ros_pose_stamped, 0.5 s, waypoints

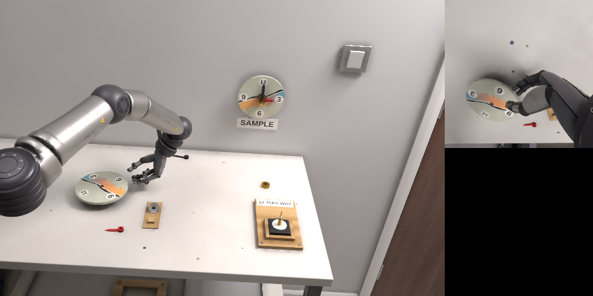R 439 -389 61, -8 95 -31, 3 -31 -95, 22, tips 13 22 105, 20 57 106, 5 57 105, -8 34 55. Base. Camera -614 -349 830, 81 -24 -54, -24 -97 6
pose: {position: {x: 0.4387, y: -0.3887, z: 0.0611}, orientation: {x: -0.808, y: -0.035, z: 0.025, w: 0.588}}
gripper: {position: 0.0224}
thumb: {thumb_x: 0.0129, thumb_y: 0.0217, thumb_z: 0.1046}
index: {index_x: 0.0201, index_y: 0.0569, index_z: 0.1057}
middle: {middle_x: 0.0049, middle_y: 0.0566, middle_z: 0.1052}
ring: {ring_x: -0.0082, ring_y: 0.0340, ring_z: 0.0552}
base: {forward: 0.0000, left: 0.0000, turn_left: 0.000}

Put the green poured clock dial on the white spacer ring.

pose: {position: {x: 0.4375, y: -0.3891, z: 0.0441}, orientation: {x: -0.808, y: -0.035, z: 0.025, w: 0.587}}
gripper: {position: 0.0223}
middle: {middle_x: 0.0050, middle_y: 0.0571, middle_z: 0.1051}
ring: {ring_x: -0.0082, ring_y: 0.0340, ring_z: 0.0549}
base: {forward: -0.0001, left: 0.0000, turn_left: 0.000}
